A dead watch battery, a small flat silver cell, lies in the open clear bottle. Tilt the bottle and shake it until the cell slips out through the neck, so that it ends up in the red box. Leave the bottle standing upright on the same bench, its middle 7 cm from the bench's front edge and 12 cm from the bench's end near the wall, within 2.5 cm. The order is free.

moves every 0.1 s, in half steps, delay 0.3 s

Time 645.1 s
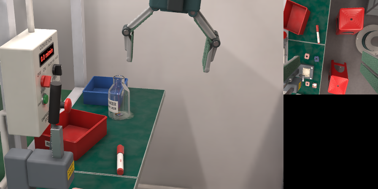C523 R516595504493599508600508496164e650431501

hold
R500504500
R500512500e500512500
R500524500e502528501
R500536500e502538501
R500546500e496540500
R500552500e491540500
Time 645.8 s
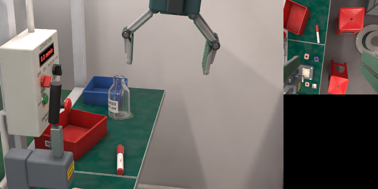C523 R516597504493599508600508496164e650432501

R500542500e497540501
R500538500e502540501
R502540501e500540500
R500542500e500540500
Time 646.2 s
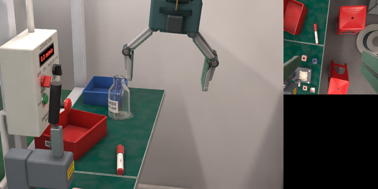C523 R515607504493599508600508496164e649441501

R500538500e502540501
R500538500e503540499
R500540500e500540500
R500540500e500540500
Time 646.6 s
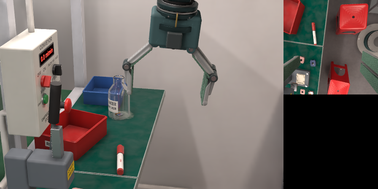C523 R516616504493599508600508496164e649450501

R500538500e502540501
R500538500e502540501
R500540500e500540500
R500536500e503540499
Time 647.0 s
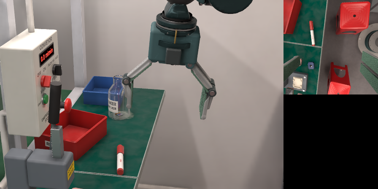C523 R516625504493599508600508496164e649459501

R500528500e511538501
R500516500e509524500
hold
hold
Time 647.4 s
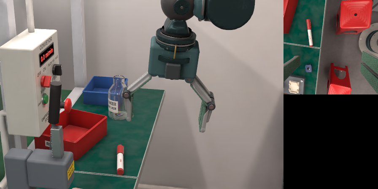C523 R516633504493599508600508496164e649468501

hold
hold
hold
R501500507498510504500
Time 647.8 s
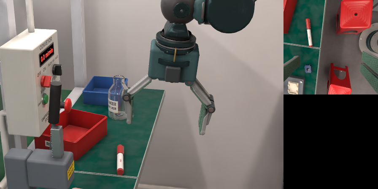C523 R516634504493599508600508496164e650471501

R501502516495522506490
R502504532490540511500
R500504545486560515481
R502504555479574519500
R503506562477582520473
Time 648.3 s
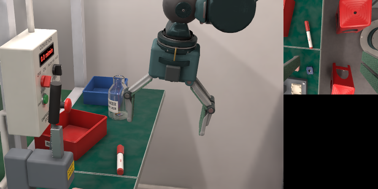C523 R516635506491599507599510487164e652471501

R503506566473584518500
R501508565471584517491
R501508565471584517500
R503506564469584518490
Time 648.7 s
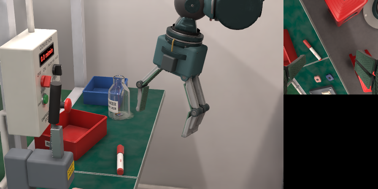C523 R516636518480598499575515435136e657470503

R503506566465584516500
R500508567463582515490
R498508566460580513500
R501508565458578512490
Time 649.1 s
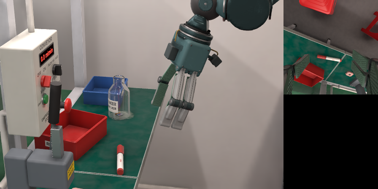C523 R516637532465593493517499401118e660470505

R500508567455576513500
R498508566452576512490
R497508568450574511500
R497510568447572512496
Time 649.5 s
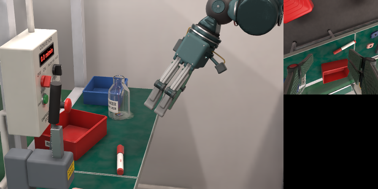C523 R516639547449586490458465416098e658470508

R495510567443570512500
R495510567441568511500
R493512568438566512500
R493514568437562513500
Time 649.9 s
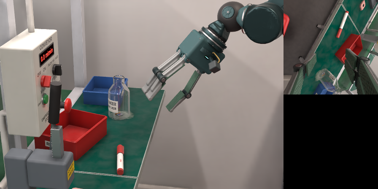C523 R515641563435575489429435472085e651471515

R490514569435560514500
R488514568431558517500
R484518568428554518500
R479520563427548517500
